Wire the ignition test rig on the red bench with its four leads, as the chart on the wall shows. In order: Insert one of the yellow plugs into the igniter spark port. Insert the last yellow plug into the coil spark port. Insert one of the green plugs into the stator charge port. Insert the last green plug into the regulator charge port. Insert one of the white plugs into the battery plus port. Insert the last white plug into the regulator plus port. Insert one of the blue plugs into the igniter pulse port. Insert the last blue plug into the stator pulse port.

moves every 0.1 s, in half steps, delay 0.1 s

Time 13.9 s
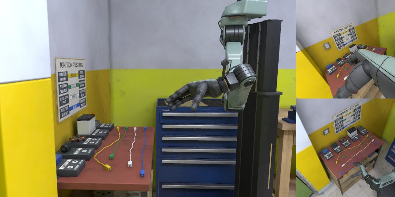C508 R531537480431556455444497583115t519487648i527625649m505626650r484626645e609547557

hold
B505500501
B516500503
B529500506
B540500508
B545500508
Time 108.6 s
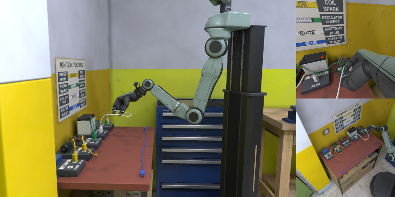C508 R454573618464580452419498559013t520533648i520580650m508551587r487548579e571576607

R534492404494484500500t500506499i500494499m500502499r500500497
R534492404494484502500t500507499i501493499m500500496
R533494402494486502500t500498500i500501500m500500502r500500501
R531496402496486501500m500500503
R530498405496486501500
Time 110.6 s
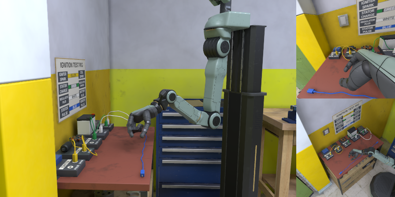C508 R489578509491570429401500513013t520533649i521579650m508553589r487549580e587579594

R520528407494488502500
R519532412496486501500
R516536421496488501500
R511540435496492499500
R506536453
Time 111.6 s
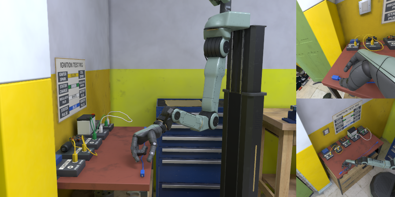C508 R495591482499567426400500501013t520533649i521579650m508553589r487549580e583578587

R499506482
R496514462
R495520458
R496522464
R498520471
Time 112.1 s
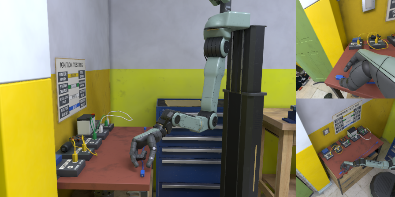C508 R494595473499567426400500501013t520533649i521579650m508553589r487549580e580577582

R501518481
R502514491
R499508498
R498504501
hold
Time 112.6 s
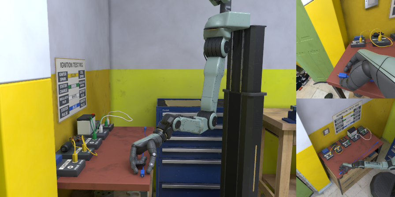C508 R494599471499567426400500501014t521533649i521579650m508553589r487549580e580576581

R500502500
Rt499500499
Rt499503499
Rt499506500i500496501
R499500498t499504500i500496500
Rt499504500i501495500
Rt499504500i501494500
R500500500
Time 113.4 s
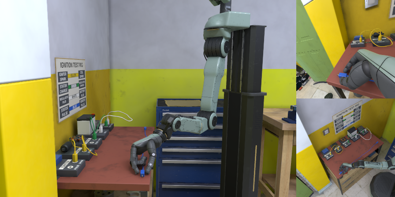C508 R494599470499567426400500501006t521538649i521574650m508553589r487549580e580576581

Rt498504500i500495500
Rt499500500i500497500
Rt499509497i501491497m500500499r500500499
Rt501517494i503483493m500499496r500500496
R500498500i503484494
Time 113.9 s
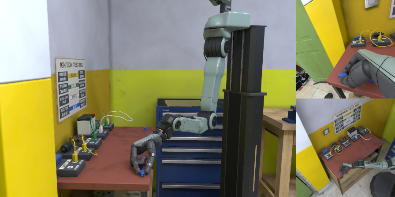C508 R494599471499567426400500501001t520541649i521569650m508553588r487549578e580576581

R500488500501498502500t500510497i501491497m500500496r500500496
R498476499503498503500m500500496r500500497
R493462498508494506500m500500496r500500497
R489454497513490509500m500500496r500500497
R481452499520488513500m500500496r500501497
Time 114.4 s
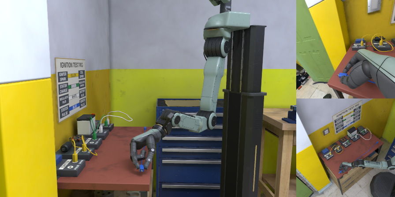C508 R493591470499571430400496497001t520541648i521570650m508552582r487549573e578575579

R474452497526484518500
R468456496528484519500m500500496r500501497
R464462495526484518500
R460466497526484518500
R458470497526482520500t502509497m500502499r500501498
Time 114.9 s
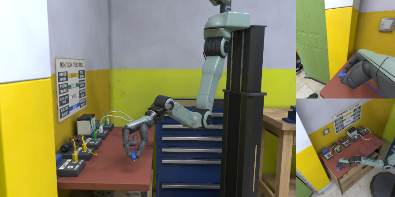C508 R483580470495586449404481479001t520541648i521570650m508552577r487550569e568571569

R455476496526482520500t502511497i502489497
R453480496526484518500r500502499
R453482496526484518500t501513496i502487495
R453484496526484520500t501515495i502485494
R453488496526484520500t502518494i503483493
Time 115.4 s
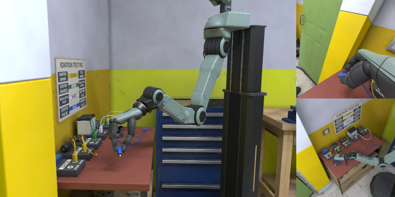C508 R470575470485594470414473457002t520541648i521570650m508554576r487552567e558564561

R453490496526484520500t502520493i503481493
R453492496526484520500t503522492i504479492
R451494497526484520500
R452496499524484518500
R452498499524484518500
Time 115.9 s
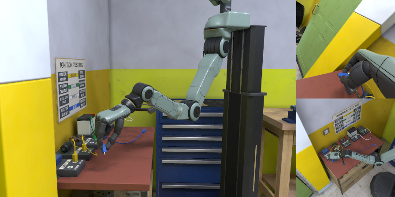C508 R456574470470595491428471437001t521542648i523570650m508554576r487552567e550557554

R453502496526484520500
R453502496526484520500
R453504496526482520500
R454508498526482520500
R454512500524484518500
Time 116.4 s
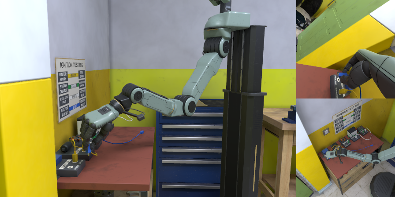C508 R442575470453588508445478420001t521542648i523570650m508554576r487552567e543549550

R454516498524484518500
R456522500526484520500
R462528498524484518500
R471530500516488514500
R482530501511492509500
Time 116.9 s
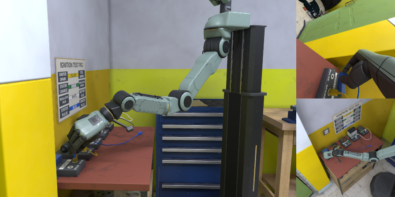C508 R430581470438576519459489409001t521542648i523570650m508554576r487552567e538543546

R492518500
Rt503518494i502481493
Rt503515495i501483494m500500499
Rt502509498i500490497
Rt502508498
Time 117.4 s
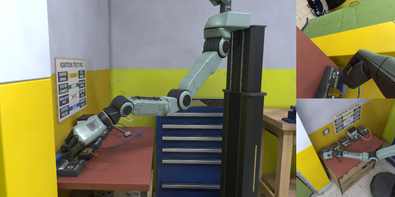C508 R429583470436574519461490408002t521541648i521570650m508554575r487552567e537543546

hold
Rt501510497i501491497
hold
hold
R502508499502500499500
R502516499504500499500
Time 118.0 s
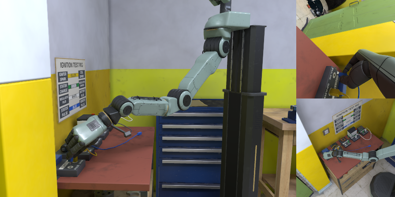C508 R429583470436574519461490408002t522541648i521570650m508554575r487552567e537542546

R500516500
R500512500
R500510500
R501512502
R499516502t501510497i502489496
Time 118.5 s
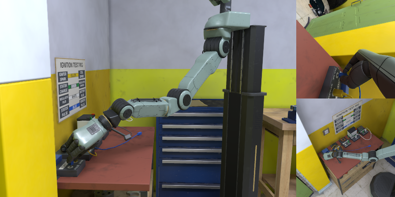C508 R429587469436574520461492408002t521541648i521570650m508554575r487552567e537542546

R499520502t501512496i502486495m500500501
R499516502t502515495i503484494
Rt503517495i503483494
Rt504519494i504481493
Rt504521493i504478492
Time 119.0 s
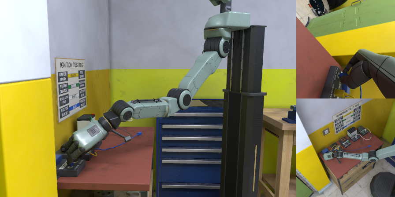C508 R429588470436574520461491408001t520542648i522570650m508554576r487552567e537542546

hold
R499516504499500498500i502478491
R500522508498500499500
R501526510498500501500
R500530508498500501500
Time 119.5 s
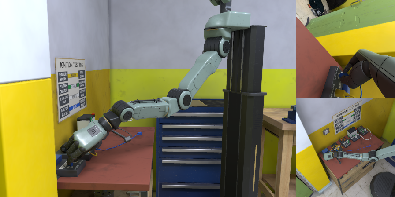C508 R429588470435574519462489408001t519542648i521570650m508554576r487552567e538543547

R498534509
R499538511499500498500
R499538511t503520493
hold
hold
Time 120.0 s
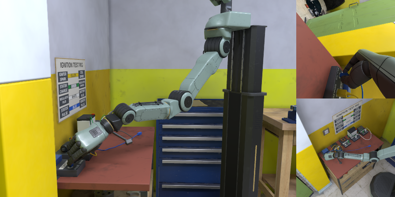C508 R429590470433573516462486408000t517544647i521571650m508554576r487552567e538545548

R501528510503502495500
hold
R500526508
R500516506
R501504502
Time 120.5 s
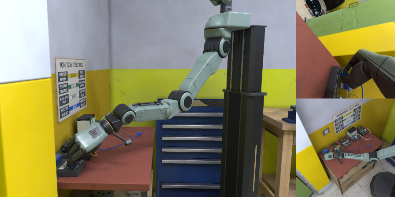C508 R429590470434573516462486409000t517544647i521572650m508554576r487552567e538545548

R501500502
R501498502
R501498504
R501498504
hold
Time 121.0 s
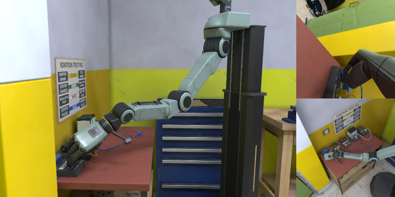C508 R429589470435574517462488409000t518543648i521571650m508554576r487552567e538544547

hold
R502502501t501510497i502488496
R502504501t499500500i500499500
Rt500499500i500501500
R501504502
Rt501499500i500500499
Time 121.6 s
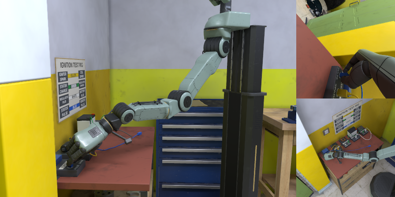C508 R429590470435574518461488409003t517542648i521574651m508554576r487552567e538544547

R502500501t501499500i500500499
R512488499t501495500i500504500m500500501r500500501
R524474496500502500500t501493501i499506500m500501504r500498505
R539460500500506500500t501493501i499505500m500498508r500499506
R550456509502512499500i500502500m500496507r500499506
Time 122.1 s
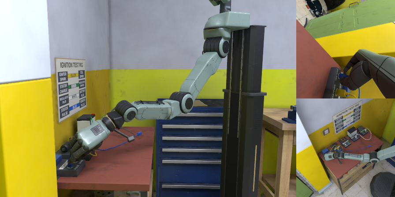C508 R434585470435574519460488409012t519535649i520580650m509554580r487551572e542548548

R554464537504522501500m499499507r500499506
R552474562506528500500i500499500m499500506r500498505
R547484580508532498500m500501504r500498504
R543490588508536498500m500500503
R539494591508536500500
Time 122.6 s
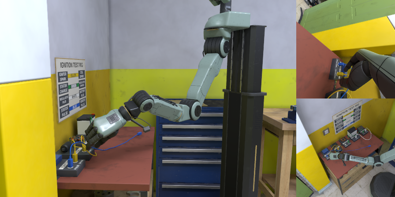C508 R448578488443573538438492422013t519533649i520580650m508552589r487548579e553558554

R539496589508536500500r500500501
R537498589508536500500
R534500592508534500500
R532500593508534498500
R532502593510536497500
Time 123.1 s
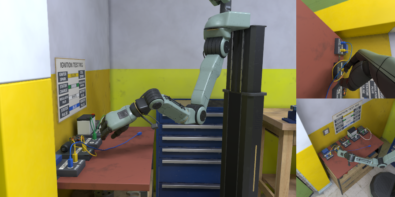C508 R459578514459571557417496445013t519533649i520580650m508552590r487548580e560565561

R530504593510536497500
R530504593508536500500
R528504596508536500500
R528504596508536498500
R528508596508536498500
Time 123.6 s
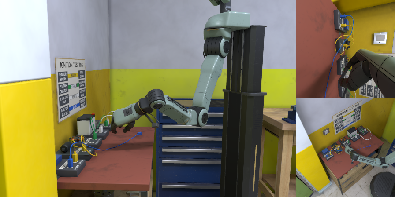C508 R468579541481567571403499475013t519533649i520580650m508552590r487548580e564569567

R526508596508534500500
R524510597510534499500
R526512596508536498500
R526514596508536498500
R524516597508534498500
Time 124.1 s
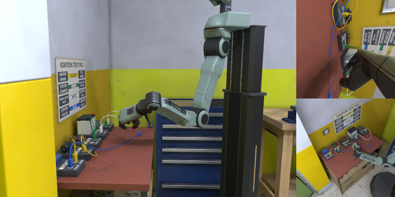C508 R477582570509562578401501510013t519533649i520580650m508552590r487548580e566572575

R524520597508534500500
R524522595508534500500
R521524585508528498500
R518530572506522498500
R514532552504516499500
